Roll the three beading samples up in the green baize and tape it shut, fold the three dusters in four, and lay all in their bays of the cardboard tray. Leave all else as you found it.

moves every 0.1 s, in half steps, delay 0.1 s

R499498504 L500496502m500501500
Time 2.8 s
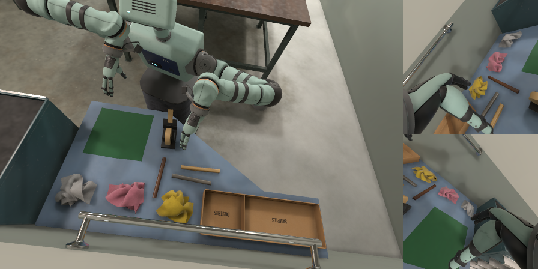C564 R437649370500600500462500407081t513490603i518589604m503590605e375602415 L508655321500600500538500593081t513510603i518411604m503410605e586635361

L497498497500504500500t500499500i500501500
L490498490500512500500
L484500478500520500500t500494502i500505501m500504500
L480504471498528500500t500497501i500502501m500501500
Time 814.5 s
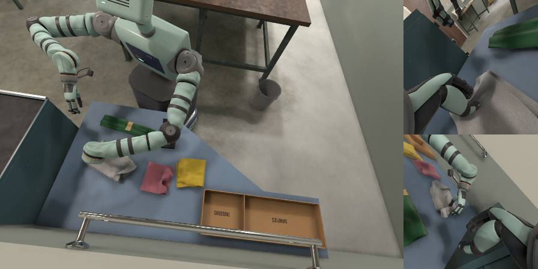C564 R385688365501596474506474404030t513518604i518561605m503561605e332658453 L404716321502600499587498451012t513470603i517446605m503446605e490672333

Lt500504501i500501501
Lt500496499i500502499m500502499
L504500501t501490497i500506498m500504498
Lt502485495i500509497m500505498
Li500506498
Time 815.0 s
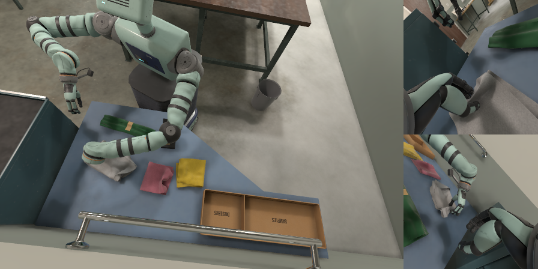C564 R385689365501597474506474404030t513518604i518561605m503561605e332658453 L404716321502600499587498451006t513468602i517450604m503448604e490672333

Lt501491497
Li500504499m501504499
L502500500i500505499
Lt500492497m500505499
Lt500491497
Li499505498
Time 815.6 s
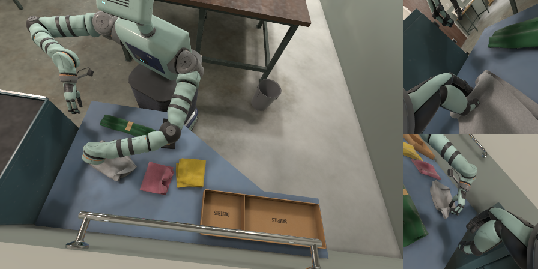C564 R385688365501596474506474404030t513518604i518561605m503561605e332658453 L404716321502600499587498451003t515466602i518451604m503449605e491672333

Li499506498
Lt500490496m501505498
hold
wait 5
L502492502
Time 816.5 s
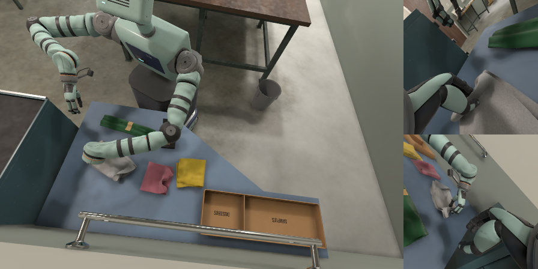C564 R385688365501597474506474404030t513518604i518561605m503561605e332658453 L404716321502600499587498451001t515465602i517451604m504451604e490672333

L502484502
L502474500
L502466500500500498500i500507498
L502464502
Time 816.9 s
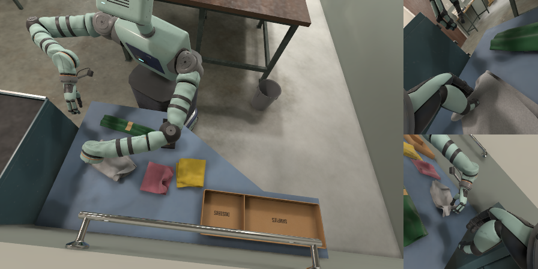C564 R384688365501597474506474404030t513518604i518561605m503561605e332658453 L404713321502600499587498451001t514465602i517451604m504451604e491671333

L502464502498500498500m500503499
L502464502498500498500
L502466502498500498500t500490496
L502472502m500503499
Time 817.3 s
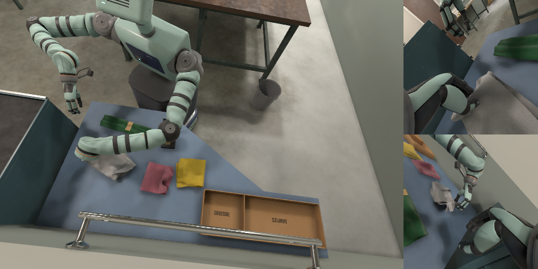C564 R385688365501597474506474404030t513518604i518561605m503561605e332658453 L404705321504600498587495451001t514465602i517451604m504452604e490666332

L502482502
L502488500
hold
hold
